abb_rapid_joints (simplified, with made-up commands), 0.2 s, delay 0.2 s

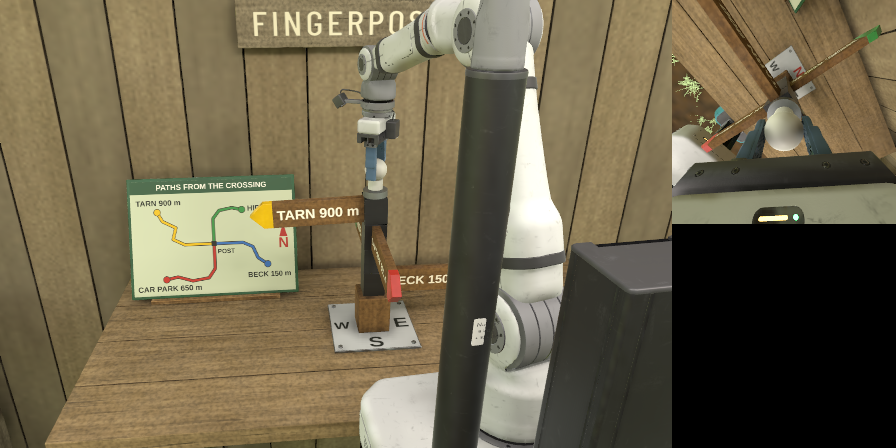R joints -11 14 94 0 71 134, 550 98 396, 0 0 -100, 84 -54 0, 46. Torso joints 496. Base. Camera -523 367 752, 90 -15 -40, -17 -99 0
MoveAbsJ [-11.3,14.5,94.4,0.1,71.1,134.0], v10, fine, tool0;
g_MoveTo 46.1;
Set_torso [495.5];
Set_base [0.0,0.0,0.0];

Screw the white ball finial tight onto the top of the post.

MoveAbsJ [-11.3,14.4,94.6,0.1,70.9,166.8], v10, fine, tool0;
g_MoveTo 61.1;
